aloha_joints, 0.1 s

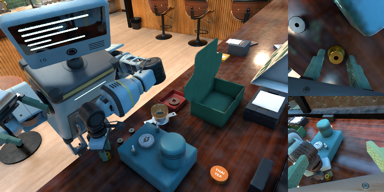R joints 74 83 14 138 -73 76 34, 344 -283 322, 77 49 -42, 51 -86 -7, 110. L joints 127 -7 -92 93 -79 86 136, 363 -124 30, 0 0 -100, 61 -79 0, 42. Torso joints 425. Base. Camera 846 -325 650, -58 55 -60, 74 66 -12
[2.208, -0.115, -1.614, 1.614, -1.370, 1.494, 2.371, 0.38, 1.298, 1.445, 0.243, 2.407, -1.267, 1.326, 0.594, 1.00, 0.425, 0.000, 0.000, 0.000]

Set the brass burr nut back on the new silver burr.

[2.192, -0.119, -1.631, 1.618, -1.388, 1.478, 2.376, 0.38, 1.298, 1.445, 0.244, 2.407, -1.268, 1.327, 0.594, 1.00, 0.425, 0.000, 0.000, 0.000]
